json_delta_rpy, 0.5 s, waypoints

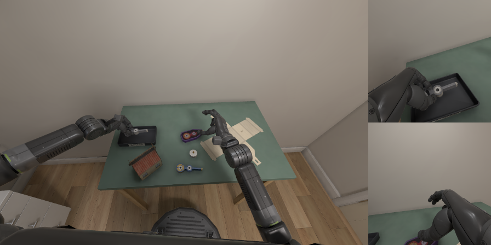R 489 -55 949, 50 66 -56, 85 -28 44, 78, tips 15 0 124, 23 93 125, 6 94 125, -10 40 66, -21 39 60. L 485 296 865, 7 -39 -92, -98 -20 1, 3, tips 16 -32 124, 16 -56 126, 7 -44 66, -10 -42 59, -22 -41 53. Base. Head 3 50. Camera 69 6 1452, 64 4 -77, 6 -100 0

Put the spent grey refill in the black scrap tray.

{"right": {"position": {"x": 0.1, "y": 0.2, "z": 0.0}, "thumb": {"thumb_x": 0.1, "thumb_y": -0.6, "thumb_z": -0.2}, "index": {"index_x": 0.0, "index_y": -0.4, "index_z": 0.0}, "middle": {"middle_x": 0.3, "middle_y": 0.2, "middle_z": 0.0}, "ring": {"ring_x": -0.1, "ring_y": -0.6, "ring_z": -0.2}, "little": {"little_x": 0.4, "little_y": 0.0, "little_z": -0.6}}, "left": {"position": {"x": -1.9, "y": -1.4, "z": -32.1}, "rotation": {"roll": 0.4, "pitch": 0.0, "yaw": -0.5}, "grip": 0.00, "thumb": {"thumb_x": 0.7, "thumb_y": -4.6, "thumb_z": -1.1}, "index": {"index_x": 0.7, "index_y": 4.7, "index_z": -1.4}, "middle": {"middle_x": 0.0, "middle_y": 0.0, "middle_z": 0.1}, "ring": {"ring_x": 0.0, "ring_y": 0.0, "ring_z": 0.2}, "little": {"little_x": 0.4, "little_y": -0.1, "little_z": -0.9}}}
